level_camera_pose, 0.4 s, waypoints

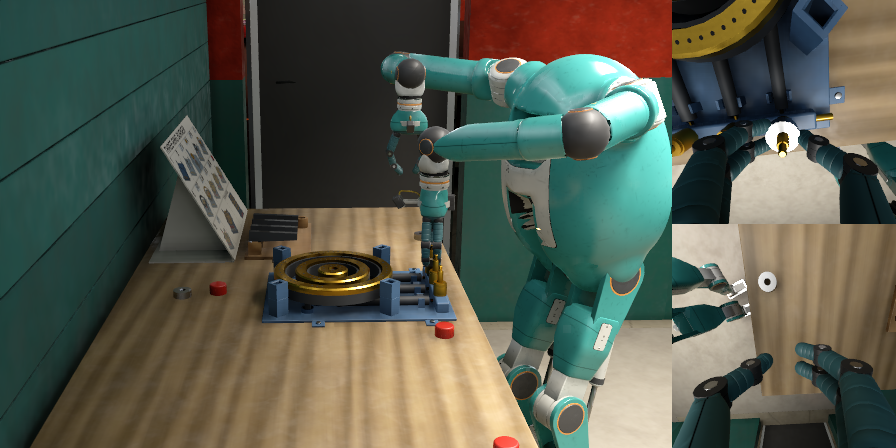R 177 474 2125, -1 100 0, -100 -1 -2, 24, tips 0 -21 146, 12 20 146, -12 19 147. L 197 567 1706, 0 100 0, 16 0 99, 26, tips 0 22 145, 12 -22 146, -12 -20 146. Base. Camera 628, 0 28 96, 100 0 0
R544619781499600500400499498024t500500500i500500500m500500500 L549642677500600500516500599026t500500500i500500500m500500500 B500500500

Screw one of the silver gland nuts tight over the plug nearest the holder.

L549642676500600500587500549011t500478491i500516495m500517494
